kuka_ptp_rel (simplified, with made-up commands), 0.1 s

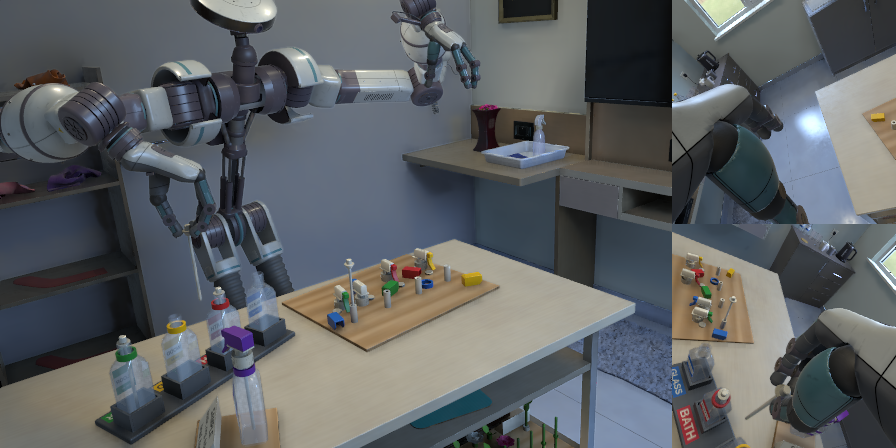R joints 117 82 -91 90 117 -70 -45, 643 -552 328, 0 1 -100, 65 76 1, 13, tips 21 39 153, 34 73 155, 9 73 154. L joints 77 71 -21 128 77 -102 44, 544 365 468, 0 0 -100, -100 0 0, 119, tips 21 14 152, 30 -130 154, 6 -130 154. Torso joints 509. Base. Camera 1637 -1059 656, -72 63 -31, 68 73 -9

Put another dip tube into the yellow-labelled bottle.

R: PTP_REL {A1 -0.54, A2 0.18, A3 0.29, A4 -1.50, A5 0.48, A6 -0.56, A7 -1.68}
R: GRIP(0.5)
